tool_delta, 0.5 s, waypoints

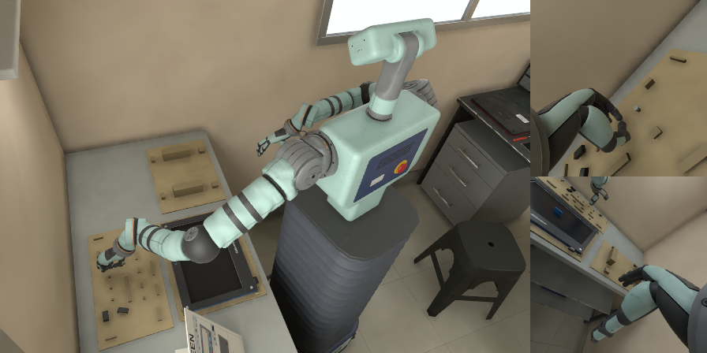R 120 1010 1050, -3 100 0, -100 -3 -7, 81, tips 13 -10 103, 18 89 104, 3 89 106. L -377 1151 630, 0 100 0, 93 0 36, 0, tips 15 -30 91, 15 -46 92, 6 -36 58. Base. Camera 2005, 7 73 68, 100 -9 0

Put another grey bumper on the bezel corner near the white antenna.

R500499500t500500500i500500500m501499501 L585634495500500500500t501496498i501503498m500500501 B500500500
